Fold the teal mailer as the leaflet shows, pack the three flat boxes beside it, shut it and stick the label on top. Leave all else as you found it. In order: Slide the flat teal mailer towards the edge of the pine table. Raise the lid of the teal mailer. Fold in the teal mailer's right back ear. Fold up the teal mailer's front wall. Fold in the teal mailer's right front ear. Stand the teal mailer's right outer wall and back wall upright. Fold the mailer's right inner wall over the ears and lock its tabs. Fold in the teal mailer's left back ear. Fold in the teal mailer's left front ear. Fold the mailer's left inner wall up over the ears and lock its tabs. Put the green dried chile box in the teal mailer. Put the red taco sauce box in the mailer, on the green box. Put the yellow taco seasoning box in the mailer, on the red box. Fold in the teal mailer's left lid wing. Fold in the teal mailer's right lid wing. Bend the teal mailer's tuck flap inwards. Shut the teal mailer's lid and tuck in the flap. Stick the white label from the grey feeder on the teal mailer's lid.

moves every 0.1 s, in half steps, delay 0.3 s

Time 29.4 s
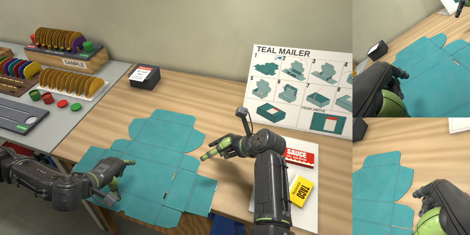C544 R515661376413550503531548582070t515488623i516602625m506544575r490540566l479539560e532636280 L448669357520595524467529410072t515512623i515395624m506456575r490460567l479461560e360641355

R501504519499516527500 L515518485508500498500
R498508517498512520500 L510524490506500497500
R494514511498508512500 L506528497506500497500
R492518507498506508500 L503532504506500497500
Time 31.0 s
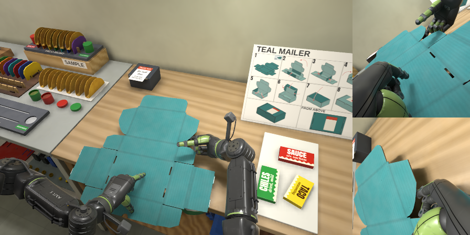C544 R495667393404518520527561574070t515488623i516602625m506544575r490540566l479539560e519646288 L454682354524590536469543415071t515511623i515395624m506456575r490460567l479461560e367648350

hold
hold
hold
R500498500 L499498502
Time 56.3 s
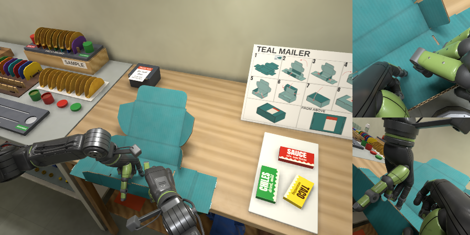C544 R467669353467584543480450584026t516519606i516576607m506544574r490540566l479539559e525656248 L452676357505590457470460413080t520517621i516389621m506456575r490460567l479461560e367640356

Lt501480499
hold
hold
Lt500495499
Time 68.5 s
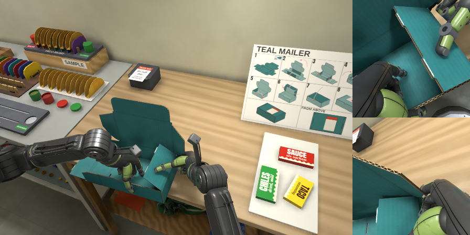C544 R481666370416546530550541576077t517484620i516608623m506544574r490540566l479539559e522657264 L452676357505590457470460413037t522474624i515388621m506456575r490460567l479461560e367640356

R497514496508512468500i499495502
R503510499501518473500t496500500
R504506500496524478500i499496501
R500504487489516478500i500499501 Lt502496499
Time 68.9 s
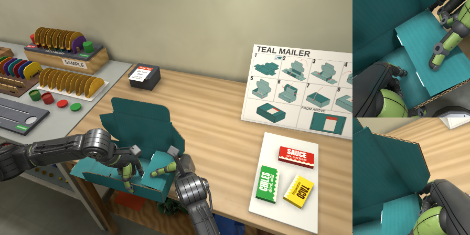C544 R480669369432559543564520574077t517484620i516608623m506544574r490540566l479539559e519660260 L452676357505590457470460413036t522473624i515387621m506456575r490460567l479461560e367639356

R490504472485504478500t497502501i500502500 Lt504496499
R490506476489498483500 Lt505496499
hold
Rt495499499 Lt504496499
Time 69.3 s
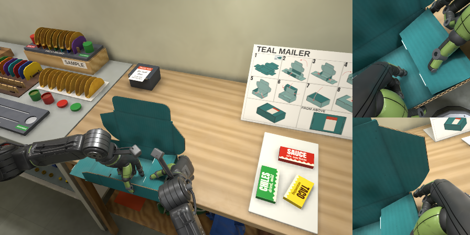C544 R482670368449570549576510564076t516483620i515604624m506544574r490540566l479539559e514663262 L452676357505590457470460413036t523473624i516387621m506456575r490460567l479461560e367639356

Rt494500499 Lt503496499
hold
hold
hold
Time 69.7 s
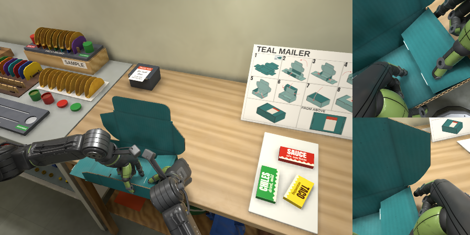C544 R480671365453576546576508564075t516485621i515605624m506544574r490540566l479539559e515663263 L452676357505590457470460413037t526473624i516387621m506456575r490460567l479461560e367639356

R503504499
L496524495t500497500
L496510495t500499500i500501500
L496494495t501501501i500499500
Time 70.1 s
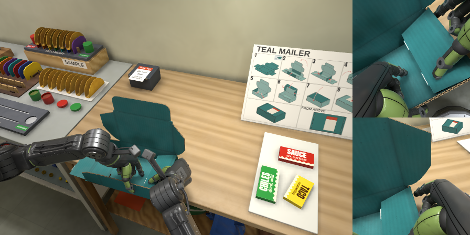C544 R480671365453576546576508564074t515485621i515605624m506544574r490540566l479539559e514663263 L452676357505590457470461413037t526473624i516387621m506456575r490460567l479461560e367639356

Rt494500499 L498478499486498504500t501503501i499500500
L501466503487498495500t501504502
L504464509485494485500t498525501i499502501
Rt496499499 L507470517483492477500t493534497i499504502
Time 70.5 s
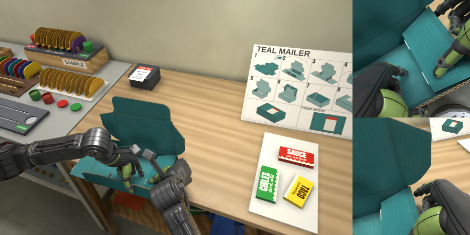C544 R481671365453576545576508564075t515484621i515605624m506544574r490540566l479539559e515663263 L451676357503589455471458414038t525475625i517388621m506456575r490460567l479461560e367639356

Rm500499500 L509476521480492473500t491530495i500505502
L511478522479490471500t493513496i500503501
L518478512478490472500t496503499i500501500
Rt497500500 L525478504478492474500
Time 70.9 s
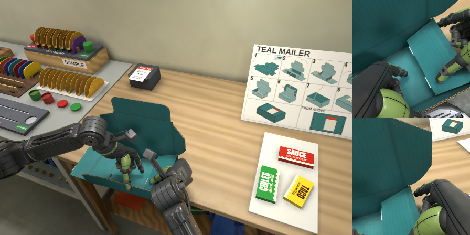C544 R481671365453576545576508564075t514485620i515605624m506544574r490540566l479539559e515663263 L453669359513583446469452418060t523499627i516390622m506456575r490460567l479461560e365639357

Rm500500501 L530486496479494480500t499500500
R499500497500498500500 L529498493485496485500
R501498498497494505500t497501500 L523504492491498491500
R504494497491490513500t498501500 L514506494
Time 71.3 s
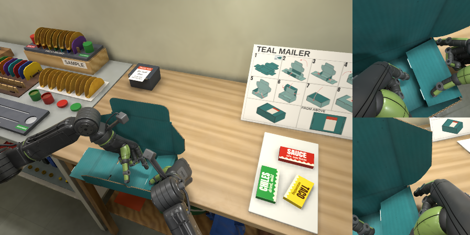C544 R481671365454576545576508564075t514484620i515605624m506543574r490540566l479539559e515663263 L458664361533569435464446424069t516511623i516398625m506456575r490460567l479461560e362642354

R506488497487488520500t502502502 L507506495i500495498
R509484496485484524500t503503503 Li500494498
R512486495486480522500t503503502 Li500493497
R514488496488474518500 Li500493497
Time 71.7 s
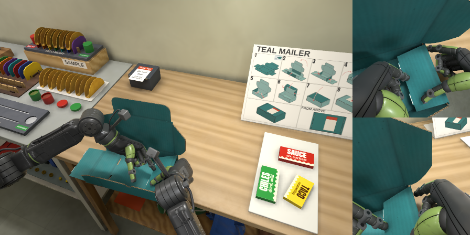C544 R481671365448575541573514567075t511484620i515605624m506543575r490540566l479539559e516662263 L463664360539561431461443428070t515512623i515399625m506456575r490460567l479461560e364645353

R515492497491470516500t501500500 Li500493497
R516494495493468512500
R516496495499468506500
R514498494505468503500 Li500492497
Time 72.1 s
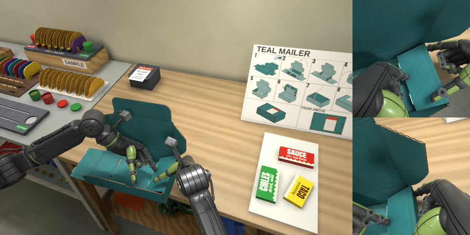C544 R483668363432569524559532574071t515488623i515606623m506543575r490540566l479539559e522657265 L463664360539561431461443427071t515512623i515397624m506456575r490460567l479461560e365645353

R513502493512468499500
R511506492514470494500
R507508492521478491500 L498500499
R499512493528490490500 L500502500i500498499
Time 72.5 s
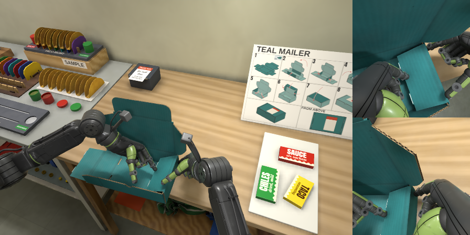C544 R486668362424565506537536585072t515488623i515606623m506543575r490540566l479539559e525653266 L463665360539561431461443427071t515512623i515395624m506456575r490460567l479461560e365645353

R496514491532498492500 L501504498
R494514490532502492500 Li500499500
R497510494522504494500 L499502497498500499500
Li500501500
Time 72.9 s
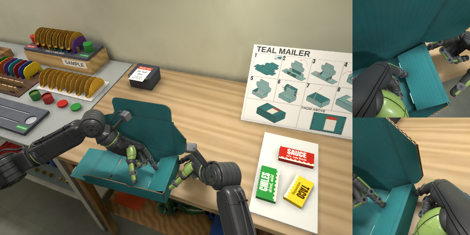C544 R488670361427568504524520595072t515488623i515605623m506543575r490540566l479539559e526654262 L463665360539561431461443427073t515512623i515391622m506456575r490460567l479461560e365645353

R497498501502500501500 Li500502501
hold
L499498497
hold
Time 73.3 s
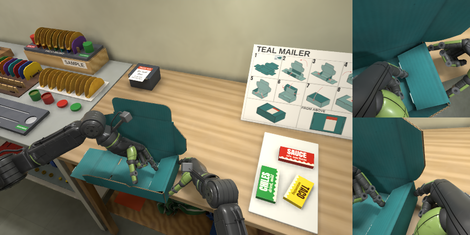C544 R488672360430570516526504596072t515488623i515606623m506543575r490540566l479539559e524657255 L464665360539561431461443428073t515512623i516392623m506456575r490460567l479461560e365646352

Ri501501500 Li500501500
R496498498
R496496495 Li499501500
R496496495
Li500501501
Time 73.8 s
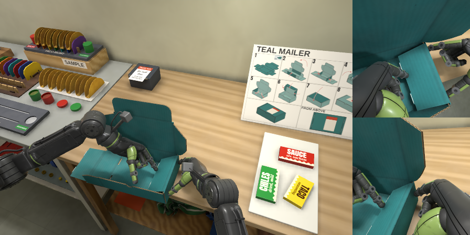C544 R488672360430569516526504596072t515488623i515605623m506543575r490540566l479539559e524657255 L464665360539561431461443428072t515512623i515393623m506456575r490460567l479461560e365646352

Ri501499500
hold
hold
Ri501498500
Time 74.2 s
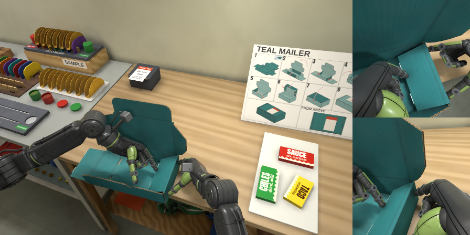C544 R487672360430569516526504596072t515488623i515606623m506543575r490540566l479539559e524657254 L464665360539561431461443428072t515512623i515394623m506456575r490460567l479461560e365646352

Ri502497501
R496498498503500499500t500510502i501486504 L502500496
R496504498508504498500i500487503 L508506493497498501500
R496508498514506496500t500508501 L517512489496494500500
R496506500511504497500t500504500 L525520488494494499500
